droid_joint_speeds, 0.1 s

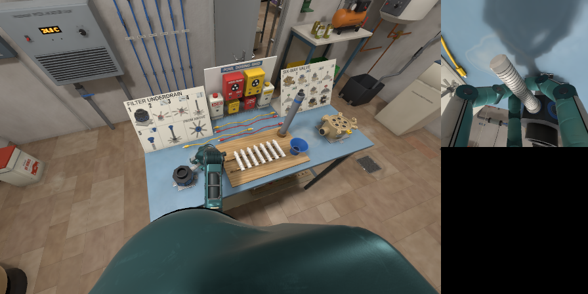R joints 25 7 104 11 -64 -153, 512 -103 917, 33 36 -87, -75 66 -1, 14, tips 0 -11 146, 22 13 153, -9 5 147. Torso joints 755. Base. Head -26 55. Camera 96 -32 1639, 52 -25 -82, -44 -90 0

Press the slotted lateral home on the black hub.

[-0.08, -0.07, 0.10, -0.08, -0.01, 0.09, 0.98, 0.000, -0.014, 0.009, 0.011, 0.011, 0.020, -0.013, 0.004, 0.015, 0.000, 0.000, 0.000, 0.00, 0.00, 0.00]
